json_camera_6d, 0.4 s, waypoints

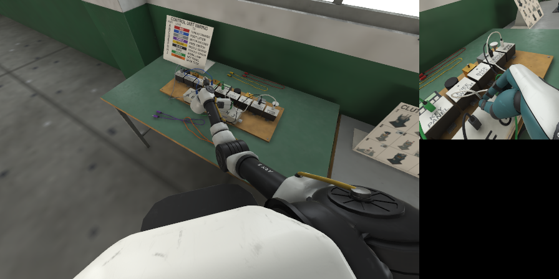R 92 -223 824, 19 -30 94, 98 15 -15, 0, tips 19 36 125, 17 50 125, 6 44 69, -10 41 61, -22 40 55. Base. Head -12 57. Camera 689, 1 -52 -86
{"arm": {"position": [0.092, -0.223, 0.824], "rotation": [0.095, -0.943, -0.319, 0.978, 0.148, -0.147], "gripper": 0.000, "thumb": [0.019, 0.036, 0.125], "index": [0.017, 0.050, 0.125], "middle": [0.006, 0.044, 0.069], "ring": [-0.010, 0.041, 0.061], "little": [-0.022, 0.040, 0.055]}, "base": [0.000, 0.000, 0.000], "head": [-0.215, 1.002]}

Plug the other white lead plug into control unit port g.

{"arm": {"position": [0.092, -0.212, 0.839], "rotation": [0.096, -0.953, -0.289, 0.979, 0.143, -0.148], "gripper": 0.000, "thumb": [0.015, 0.045, 0.122], "index": [0.018, 0.042, 0.123], "middle": [0.006, 0.044, 0.068], "ring": [-0.010, 0.041, 0.061], "little": [-0.021, 0.040, 0.055]}, "base": [0.000, 0.000, 0.000], "head": [-0.215, 1.002]}
